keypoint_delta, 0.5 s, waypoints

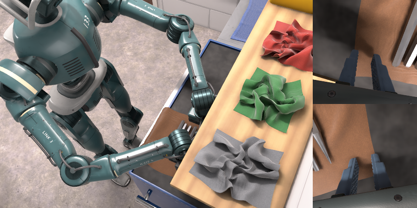R -1 1005 320, 11 99 -7, 86 -13 -49, 22. L 71 1001 457, 10 99 -6, -86 12 49, 23. Base. Camera 1417, -10 86 50, 99 12 0

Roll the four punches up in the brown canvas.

R517510489474497516474508516 L516512492476497513477506513 B500500500
